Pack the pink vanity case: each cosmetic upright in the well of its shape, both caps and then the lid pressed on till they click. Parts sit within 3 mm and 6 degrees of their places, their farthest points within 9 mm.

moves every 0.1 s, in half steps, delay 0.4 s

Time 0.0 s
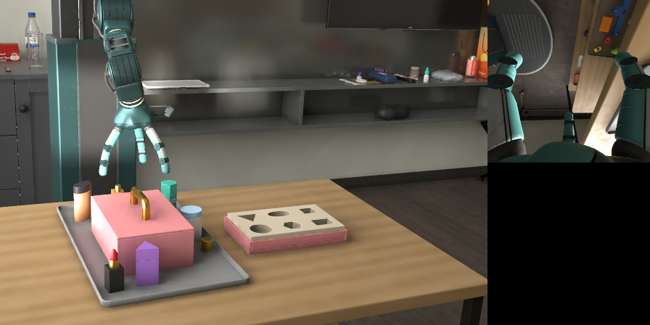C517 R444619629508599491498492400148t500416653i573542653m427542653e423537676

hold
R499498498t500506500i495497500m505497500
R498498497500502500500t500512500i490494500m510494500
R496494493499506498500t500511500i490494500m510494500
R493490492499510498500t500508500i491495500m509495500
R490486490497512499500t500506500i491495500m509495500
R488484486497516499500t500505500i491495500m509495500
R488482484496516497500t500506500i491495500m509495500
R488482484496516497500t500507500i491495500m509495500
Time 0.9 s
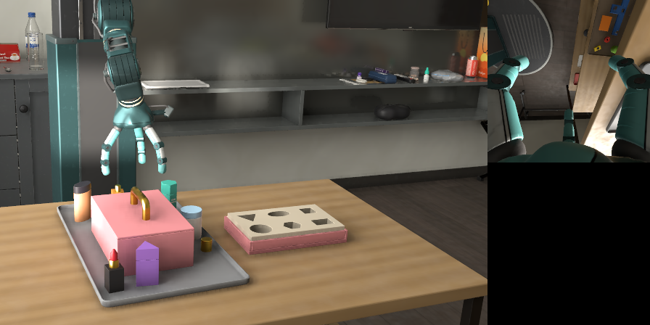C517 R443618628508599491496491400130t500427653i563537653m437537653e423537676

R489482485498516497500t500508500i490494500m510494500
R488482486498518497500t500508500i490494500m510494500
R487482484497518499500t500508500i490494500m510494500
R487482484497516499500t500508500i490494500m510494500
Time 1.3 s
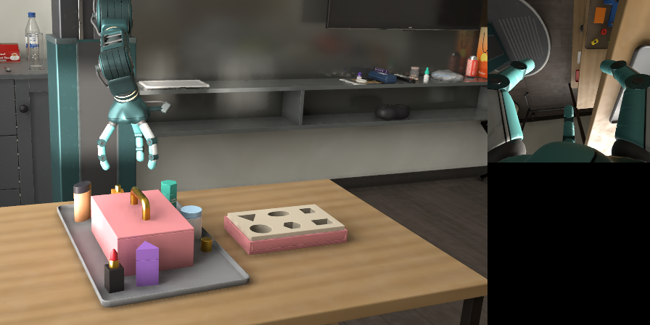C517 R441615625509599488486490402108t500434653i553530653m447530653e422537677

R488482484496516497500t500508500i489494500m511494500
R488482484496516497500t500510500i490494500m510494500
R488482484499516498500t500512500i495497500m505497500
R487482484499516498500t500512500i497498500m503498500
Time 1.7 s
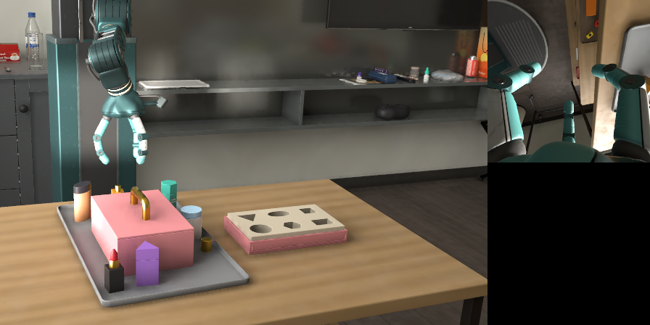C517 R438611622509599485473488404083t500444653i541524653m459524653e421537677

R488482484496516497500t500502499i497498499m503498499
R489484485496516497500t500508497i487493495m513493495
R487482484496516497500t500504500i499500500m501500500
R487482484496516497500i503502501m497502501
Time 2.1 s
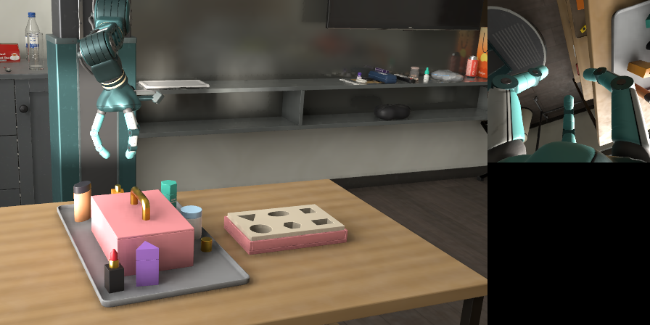C517 R436607619508598483462487409058t500457653i530517653m470517653e421537677

R488482484497518499500t500500501i503502501m497502501
R489482485497518499500t500501500i503502500m497502500
R488482484496516497500i502501500m498501500
R487484484498516497500
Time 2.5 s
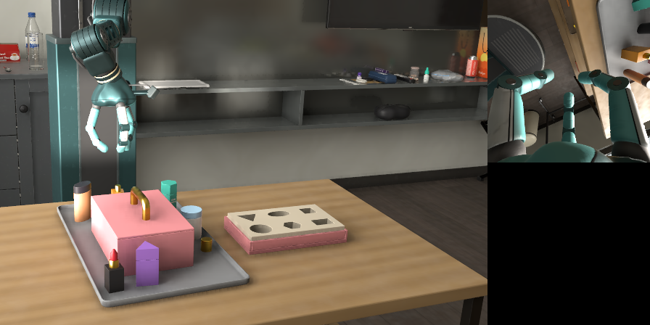C517 R433603615508598479451486414040t500466651i522513650m478513650e421537677

R488482484498516497500t500501500
R488482484496516497500
R488482484497516499500
R488482484497516499500
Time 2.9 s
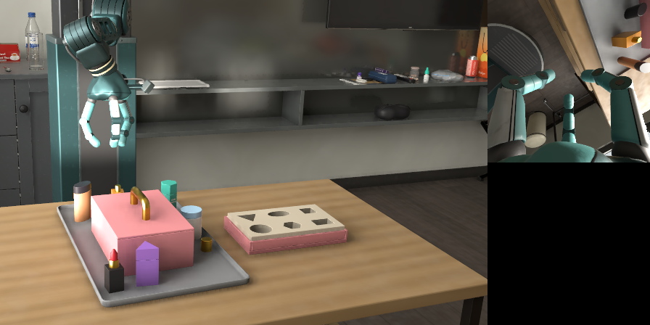C517 R430600612506597476440485421048t500467652i528516652m472516652e420537677

R488482484496516497500
R488482484496518497500
R488482484496518497500
R487482484496516497500
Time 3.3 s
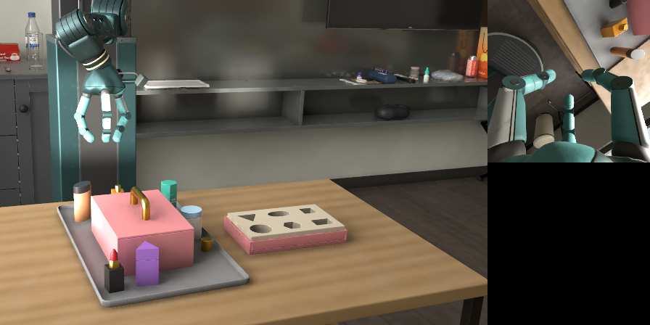C517 R428596608505596474431485430048t500468652i528516652m472516652e420537676

R488484486499514498500
R490486487499514498500
R494488490499510498500
R496492493497506499500
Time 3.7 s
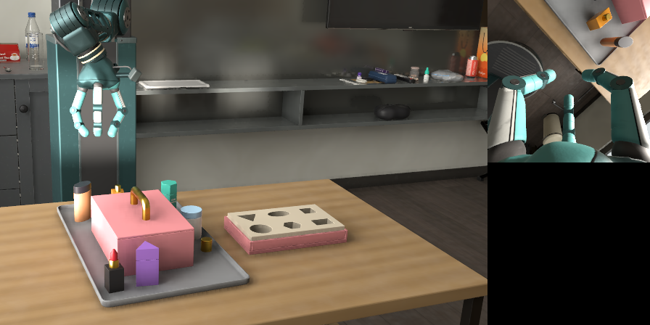C517 R425592605503596471422484439048t500468652i528516652m472516652e420537676

hold
R500500500500502500500
hold
R500500500
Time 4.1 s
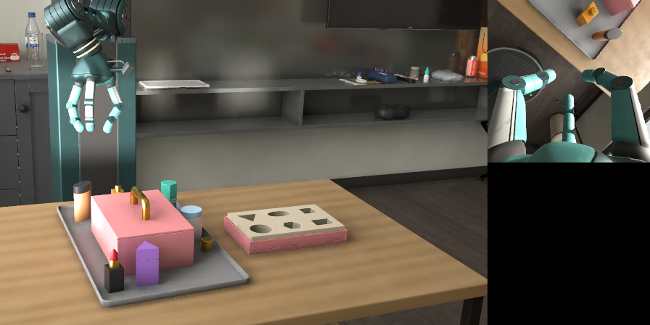C517 R423589602502595470416485447048t500468652i528516652m472516652e419536675

hold
B504500498
B516500493
B531500487
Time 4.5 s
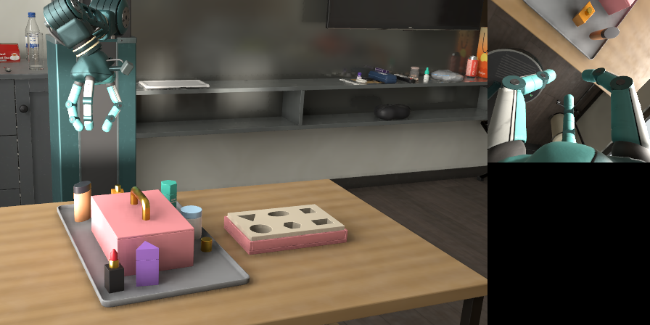C517 R423588601502595469415485449048t500468652i528516652m472516652e419536675

B544499481
B553499477
B559499476
B558499476
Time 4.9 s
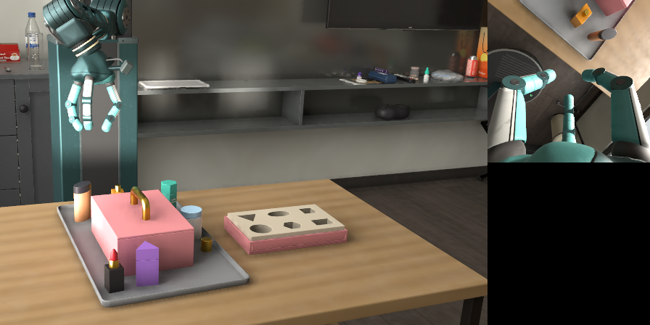C517 R423588599501595469415485450048t500468652i528516652m472516652e420536672

B552499477
B542499482
B529499488
B514500495
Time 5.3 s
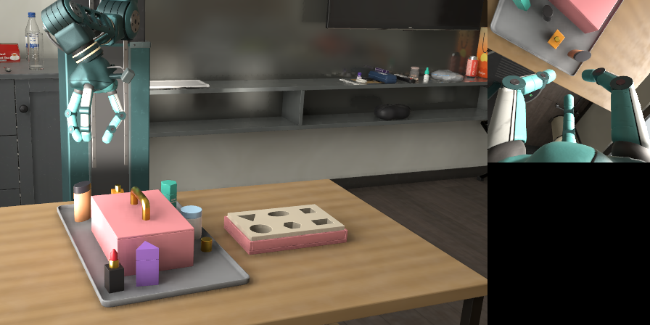C517 R427588576499595469412485455048t500468652i528516652m472516652e428536653

hold
hold
hold
hold
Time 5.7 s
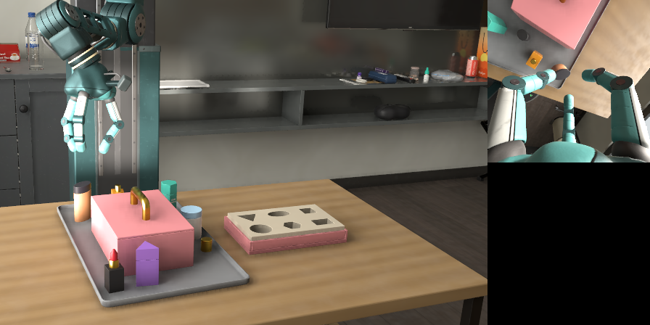C517 R429589561497595470410485460048t500468652i528516652m472516652e434536636

hold
R500512496
R497522499
R493538504
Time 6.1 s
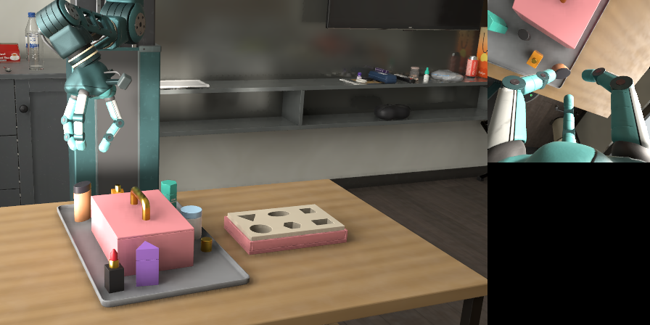C517 R428588562498595469410485460048t500468652i528516652m472516652e434536635

R490550503
R491554500500498500500
R495548498
R498532497
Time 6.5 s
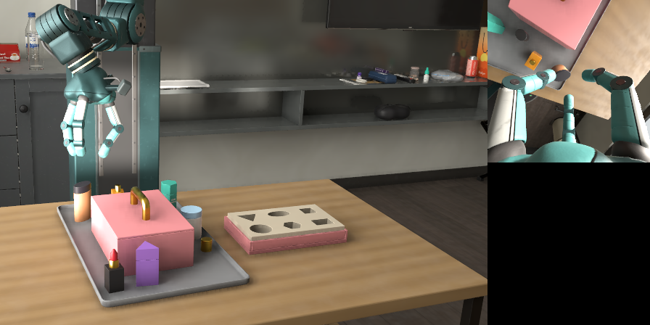C517 R428592561498595469410485460048t500468652i528516652m472516652e434536635

R499516498
R500506500
hold
hold
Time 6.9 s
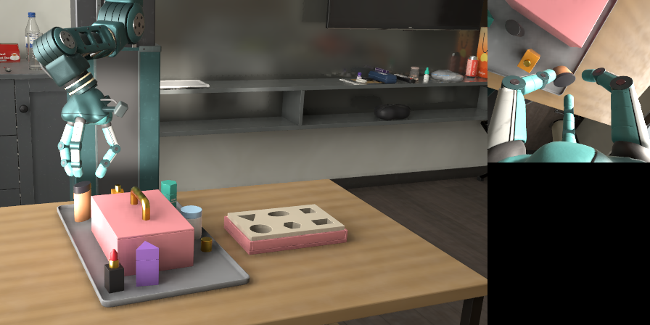C517 R427602562498595469410485459048t500468652i528516652m472516652e434536634

hold
R499508498
R497516499t500502500i499499500m501499500
R496526500t500505500i497498500m503498500
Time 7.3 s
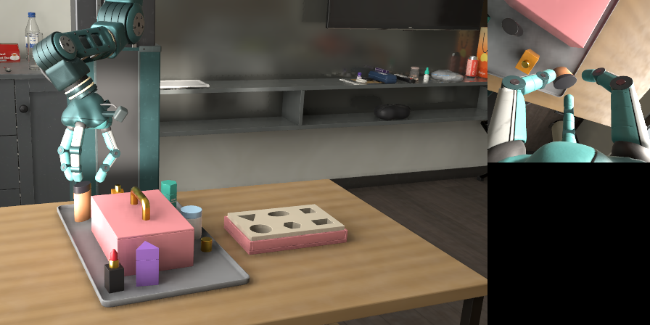C517 R427604561498595469410485459048t500468652i528516652m472516652e434536633

R497530499
R497524499t500505500i497498500m503498500
R500516500t500505500i497498500m503498500
Rt500505500i497498500m503498500
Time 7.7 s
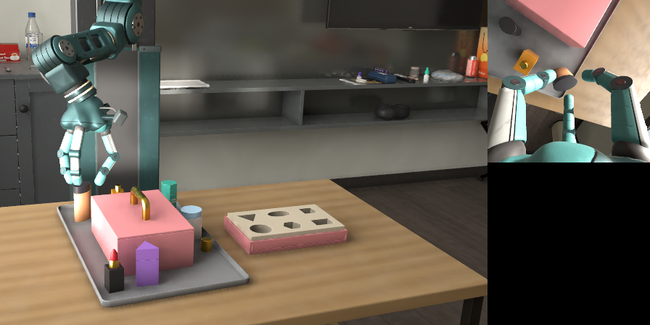C517 R426606561498595469410485459047t500469652i528516652m472516652e433536633

Rt500505500i497498500m503498500
R500500500t500505500i497498500m503498500
Rt500505500i497498500m503498500
Rt500499500i497498500m501500500
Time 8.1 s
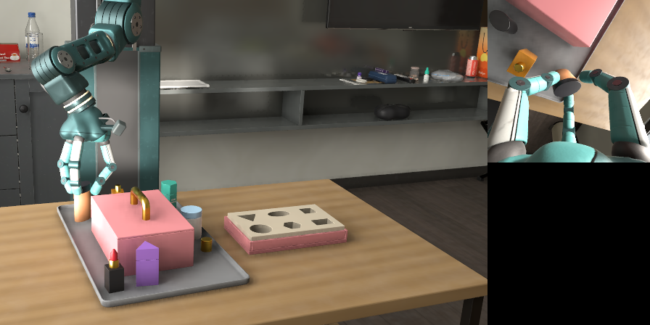C517 R426611561498595469410485459036t500476652i524514652m476514652e433536632

Ri497498500m499501500
Rt500504499i498499499m503498499
Rt500509497i493496497m509495497
hold
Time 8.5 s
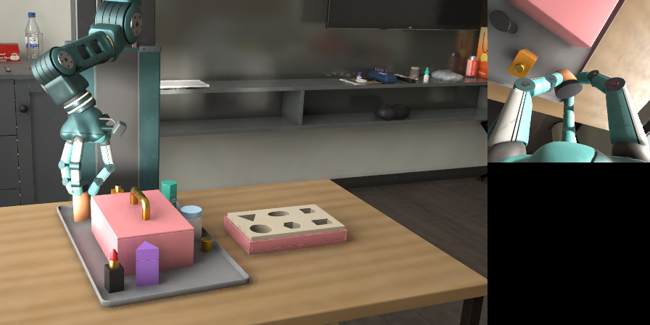C517 R426611561498595469410485459029t500480653i521512652m479512652e433536632

Rt500507497i492496496m509495496
R500498500t500508497i492496496m510494496
R500490500
R500482500m511494495
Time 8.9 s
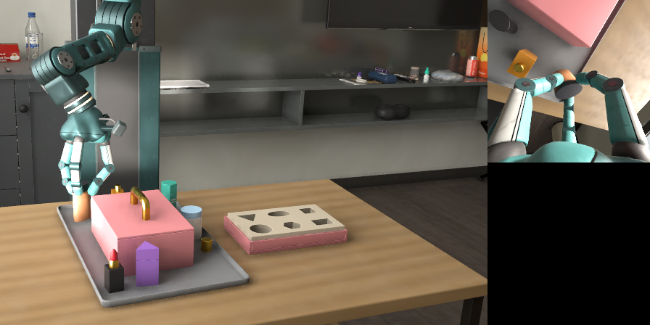C517 R426611561498595469410485459027t500481652i519511652m479512652e433536632

R500468500m512494495
R500456500i493496497m512493494
R500460500t500509496i491496497m514492494
R500474500t500510496i490495496m515492493
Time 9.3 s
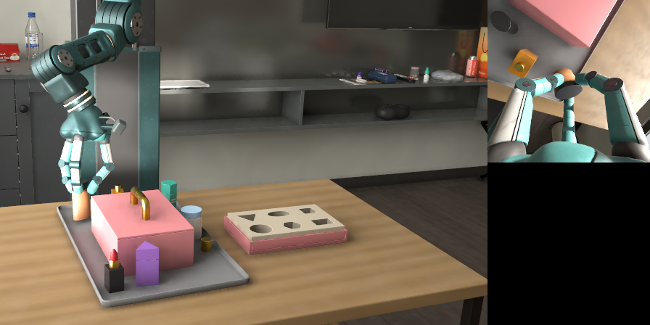C517 R426609561498595469410485459025t500482652i517510651m479512652e433536632

R500488500i490495496m515492493
Ri490496496m515492493
Ri491496496m515492493
Rt500509495i491496496m515492493
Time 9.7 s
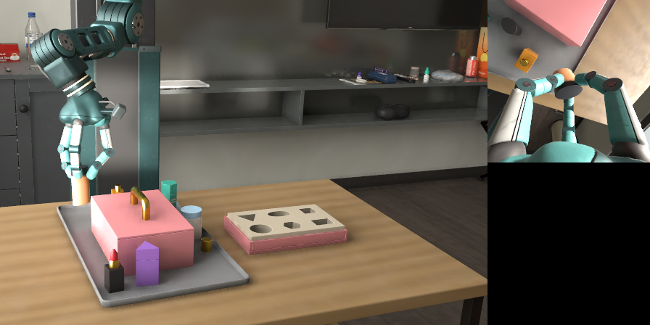C517 R426602561498595469410485459025t500482652i517510651m479512652e433536633

R502498499i491496496m515492493
R502492499i491497496m515492493
R500482500t500509496i491497496m515492493
R500468500i491497496m515492493
R506458499i491497496m515492493
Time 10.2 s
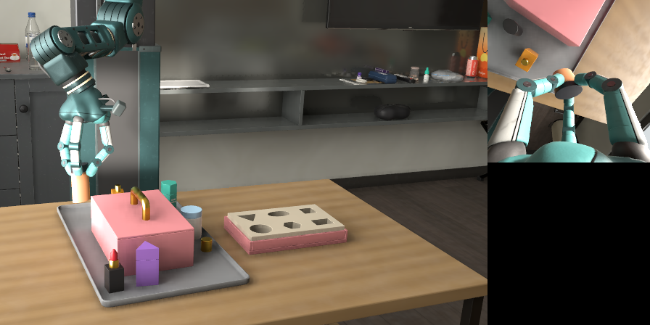C517 R426601561498595469410485459024t500483652i517510651m479512652e433536633

R522454499501504502500i491497496m515492493
R544460501503510501500i491497496m515492493
R571474499503516501500i490498496m515492493
R591486499503520501500i490498496m515492493
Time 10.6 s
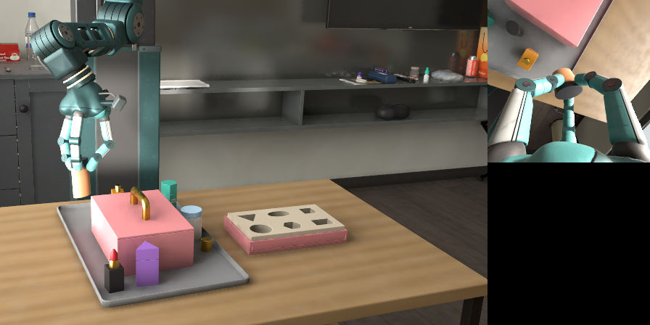C517 R426597561498595469410485459024t500483652i517510651m479512652e434536634

R605494499503522501500i490498496m515492493
R611500498503524498500i490498496
R612502499503524498500i490498496m516492492
R611500498502524499500i490498496m516492492
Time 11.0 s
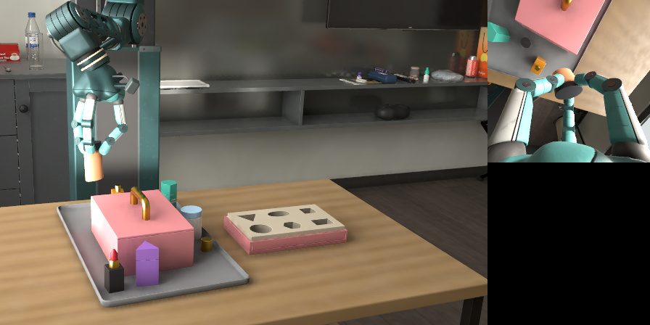C517 R435589561495596471408484465024t500483652i517510651m479512652e435537636

R613500497502526499500i490499496m516492492
R613500497503526498500i490499496m516492492
R611500498504524500500i490499496m516492492
R611500498503524501500i490499496m516492492
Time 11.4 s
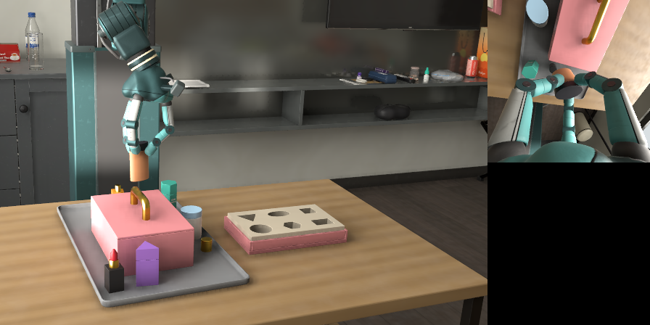C517 R458588561490596475403485481024t500483652i517510651m479512652e438537637

R613500497502524499500i490499496m516492492
R614500498503526498500i490499496m516492492
R612500499503526498500i490499496m516492492
R609502499502524499500i491499496m516492492
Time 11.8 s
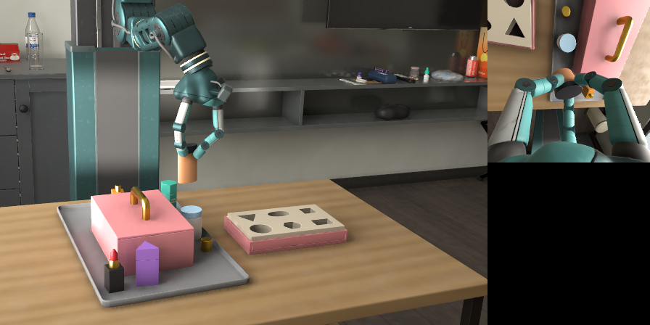C517 R481588560485597480401484499024t500483652i517510651m479512652e443536631

R598508498502522499500i491500497m516492492
R582518500502518499500i491500497m516492492
R557532500502512499500i490500497m516492492
R534540499502508499500t499509496i490500497m516492492
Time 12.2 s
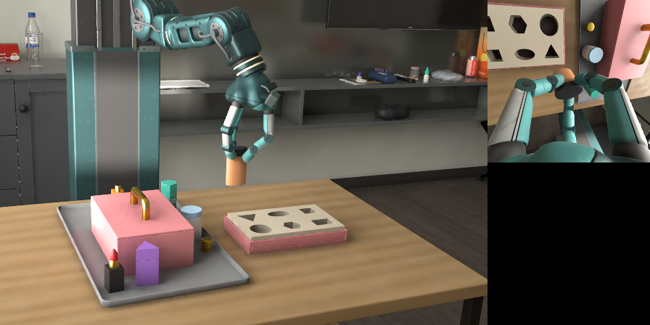C517 R505589560481597485403484517024t500483652i517510651m479512652e456532621

R513540499t499509496i490500497m516492492
R503534501i490500496m516492492
R498524501i490500496m516492492
R499512498i490500497m516492492
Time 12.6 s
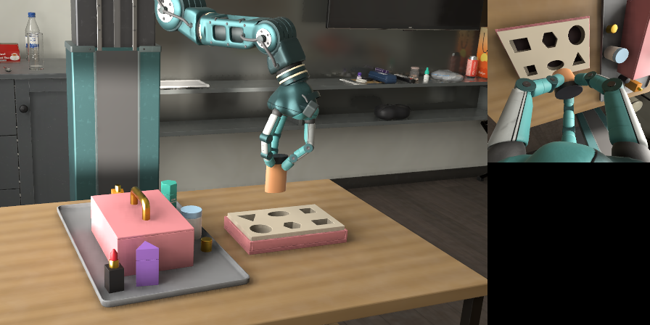C517 R523593560479597489406483530024t500483652i517510651m479512652e470525615

R499504498i491500497m516492492
Ri491500497m516492492
Rt499508497i490500497m516492492
Rt499508497i490500497m516492492
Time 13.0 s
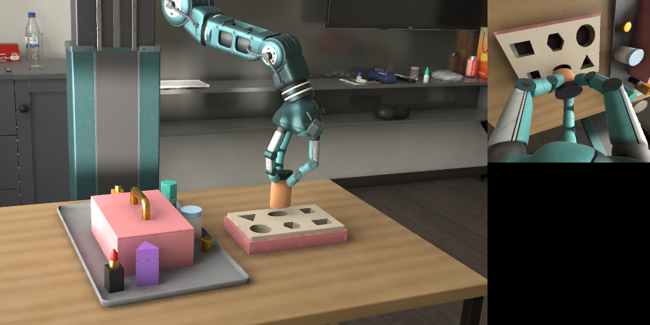C517 R525600560479597490407483531024t500483652i517510651m479512652e473523612

Rt499508496i490500497m516492492
R498502501t499509496i490500497m516492492
R497504499t499508496i490500497m516492492
R497508499i490500497m517492492
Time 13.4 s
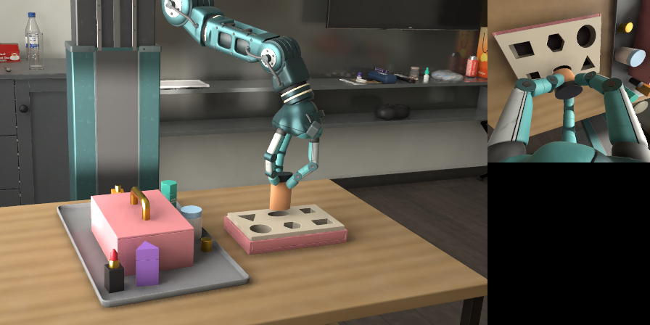C517 R525601560479597490406483531024t500482652i517510651m479512652e473523612

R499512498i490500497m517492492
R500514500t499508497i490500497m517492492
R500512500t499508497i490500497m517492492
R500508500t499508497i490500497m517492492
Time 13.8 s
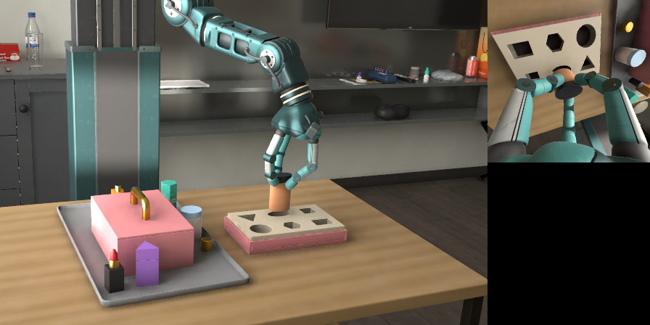C517 R525602560479597490406483531024t500483652i517510651m479512652e473523612

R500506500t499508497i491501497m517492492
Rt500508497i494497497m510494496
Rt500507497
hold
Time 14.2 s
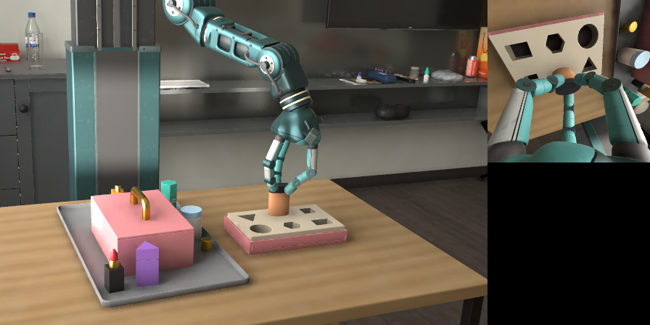C517 R525604559479597490406483531017t500485651i514508650m483510650e473522612

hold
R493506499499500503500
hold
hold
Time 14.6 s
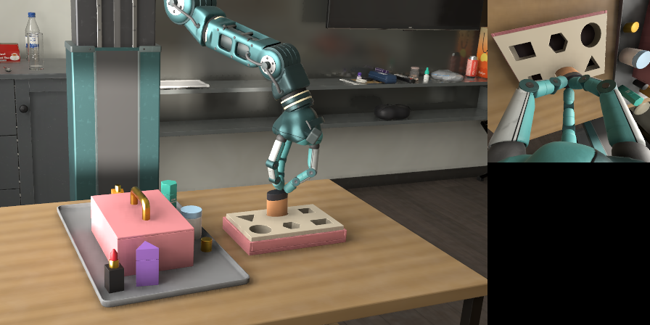C517 R526604560480597490406484531007t500489650i507504647m487508650e474522611

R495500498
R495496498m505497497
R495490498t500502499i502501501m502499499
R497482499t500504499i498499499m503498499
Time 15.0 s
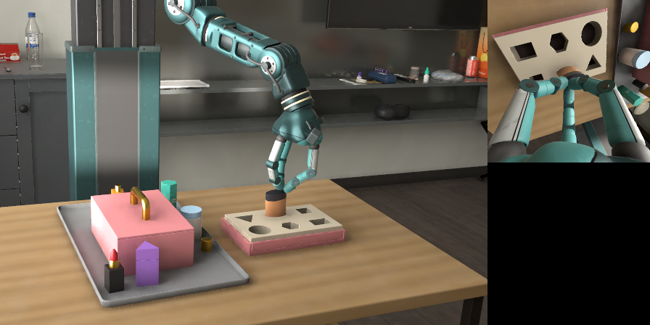C517 R525604560479597489406484531004t500490649i507504647m488507649e474522611

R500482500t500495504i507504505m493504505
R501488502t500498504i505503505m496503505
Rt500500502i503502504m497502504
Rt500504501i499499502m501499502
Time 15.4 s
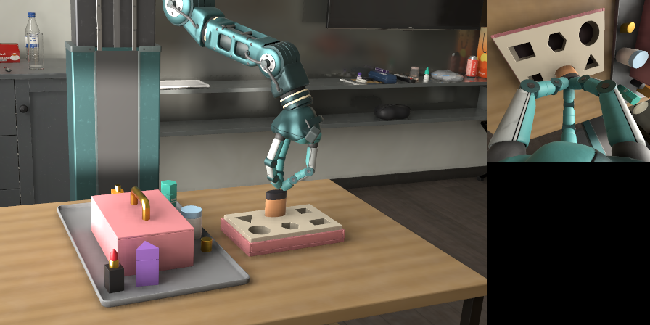C517 R524603559479597489407483531001t500491649i507504647m492505647e473522612

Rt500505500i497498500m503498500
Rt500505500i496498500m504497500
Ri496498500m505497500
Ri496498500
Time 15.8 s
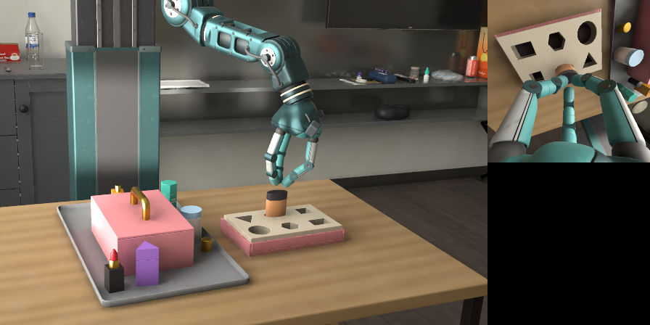C517 R525601559479597489407483531009t500490652i512507652m487507652e472523613

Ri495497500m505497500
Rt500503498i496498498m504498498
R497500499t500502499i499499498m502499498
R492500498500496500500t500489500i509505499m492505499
